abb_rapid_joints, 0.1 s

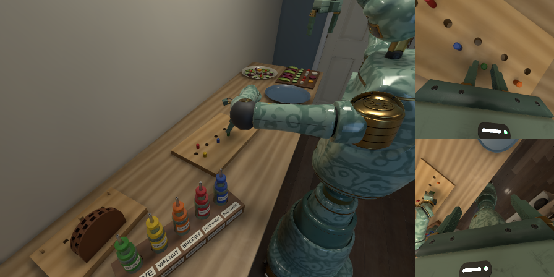R joints 164 57 -115 107 -106 148 -155, 310 -302 461, 0 0 -100, -56 -83 0, 110. L joints 89 18 -102 92 -149 93 69, 537 76 66, 39 12 -91, 28 -96 0, 29. Torso joints 384. Base. Camera 131 814 653, 47 -64 -61, -82 -58 -2
T_ROB_R: MoveAbsJ [164.0,57.1,-115.0,106.9,-105.5,148.1,-155.3], vmax, fine, tool0;
T_ROB_R: g_MoveTo 110.0;
T_ROB_L: MoveAbsJ [89.3,18.4,-102.3,92.0,-148.7,93.2,68.8], vmax, fine, tool0;
T_ROB_L: g_MoveTo 29.1;
Set_torso [384.1];
Set_base [0.0,0.0,0.0];

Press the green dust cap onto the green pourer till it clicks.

T_ROB_R: MoveAbsJ [164.0,57.2,-114.9,107.0,-105.5,148.0,-155.2], vmax, fine, tool0;
T_ROB_L: MoveAbsJ [89.0,17.5,-105.4,90.5,-147.5,89.2,71.6], vmax, fine, tool0;
Set_base [-0.1,0.1,0.0];
